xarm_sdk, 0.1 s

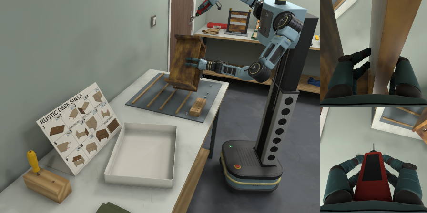R 459 -438 514, 74 -6 -67, 8 100 0, 35, tips 18 -27 129, 19 24 129, -19 25 130, -19 -24 130. L 572 -12 257, 93 -37 2, 30 79 53, 8, tips 18 15 130, 19 -10 129, -19 -13 130, -19 12 131. Base. Camera 711 1585 869, 2 -86 -52, -100 -3 1
right.set_servo_cartesian([458.7, -438.1, 513.6, -179.8, 47.8, 175.4])
right.set_gripper_position(265)
right.move_thumb(18.0, -26.8, 128.8)
right.move_index(18.6, 24.2, 129.4)
right.move_middle(-18.6, 24.9, 130.0)
right.move_ring(-18.6, -24.0, 129.7)
left.set_servo_cartesian([572.0, -12.1, 256.6, 87.8, 58.0, 66.5])
left.set_gripper_position(64)
left.move_thumb(18.2, 14.7, 130.0)
left.move_index(18.6, -10.0, 128.8)
left.move_middle(-18.6, -12.9, 130.3)
left.move_ring(-18.6, 11.9, 130.8)
base.move(0.0, 0.0, 0.0)

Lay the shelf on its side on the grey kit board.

right.set_servo_cartesian([456.7, -437.5, 515.2, -179.7, 47.9, 175.5])
right.set_gripper_position(151)
right.move_thumb(18.6, 4.3, 115.1)
right.move_index(19.6, -20.7, 100.4)
right.move_middle(-17.6, -19.2, 102.9)
right.move_ring(-17.6, 20.3, 101.7)
left.set_servo_cartesian([568.4, -20.4, 248.8, 84.2, 75.2, 62.6])
left.set_gripper_position(0)
left.move_thumb(18.8, -19.2, 107.2)
left.move_index(18.6, 32.1, 92.1)
left.move_middle(-18.6, 33.8, 89.1)
left.move_ring(-18.6, -32.1, 91.8)
